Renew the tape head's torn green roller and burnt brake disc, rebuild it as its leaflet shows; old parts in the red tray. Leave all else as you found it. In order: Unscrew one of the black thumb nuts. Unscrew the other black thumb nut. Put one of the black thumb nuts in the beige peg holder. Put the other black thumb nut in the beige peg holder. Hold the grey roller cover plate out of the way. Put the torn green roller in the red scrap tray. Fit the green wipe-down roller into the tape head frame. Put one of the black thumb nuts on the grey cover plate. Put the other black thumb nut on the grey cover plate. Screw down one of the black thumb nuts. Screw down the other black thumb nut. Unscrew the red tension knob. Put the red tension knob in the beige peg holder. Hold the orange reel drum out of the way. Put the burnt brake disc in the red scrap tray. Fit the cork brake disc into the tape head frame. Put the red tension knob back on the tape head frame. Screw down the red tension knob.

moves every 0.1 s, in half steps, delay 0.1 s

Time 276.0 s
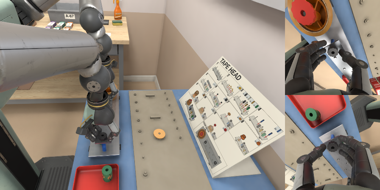C539 R478620340500600500402500518034t500473645i523524646m500525646r477525647e464515274 L471619394500600500593500464034t500526645i523476647m500475647r477476646e448509455

R499498502500382500500 L497498500500382503500
R497498500500380500500e497486507 L497500500499382502500e508520509
R497498500500380500500 L499498502500382500500
R497498500500382500500 L496498502500384503500
R497500500500382500500e495488509 L497500500499382502500e506520508
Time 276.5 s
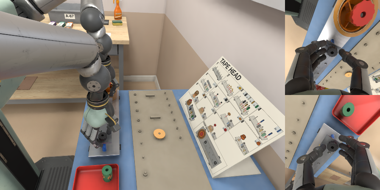C539 R478619340500600500441500419034t500473645i523525647m500525646r477525647e462512276 L471619395500600500575500566033t500526645i523476647m500475647r477476646e450514458

R497500500500382500500e502502501 L500500500500382500500
R497498500500380497500 L497498500500382500500
R498498499501382498500 L497498500499384502500
R497498500500382500500 L497498500499384502500e506520505
R499498502498380499500 L499498502499380502500
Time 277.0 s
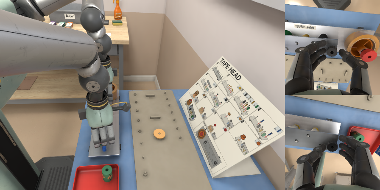C539 R477620340500600500546500411034t500473645i523525647m500525646r477525647e462511276 L471619394500600500475500597033t500526645i523476647m500475647r477476646e452520460

R499498502498380499500 L499500502500382503500e506516502
R497498500500388500500 L497500500500390503500
R497498500500430500500 L497498500500432500500
R497498500500474500500 L497498500500474500500
hold
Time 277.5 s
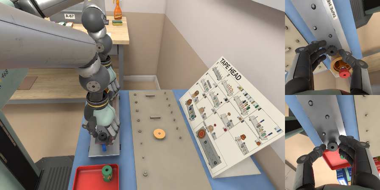C539 R477620340500600500599500484034t500473645i523525647m500525646r477525647e461509277 L471619395499600500408499538033t500526645i523476647m500475647r477476646e453524461

hold
R499500502500502500500t500502500i500497500m500499500r500498500 L497498500498502499500t500498500i500502500m500502500r500501500
R500500500500504500500t500505500i500494500m500495500r500494500 L497498500498504499500t500495500i500505500m500505500r500505500
R497498500500506500500 L499500502500506500500t500495500m500505500
R497498500500514500500t500505500i500495500m500495500 L500500500501514498500t500495500i500505500m500505500
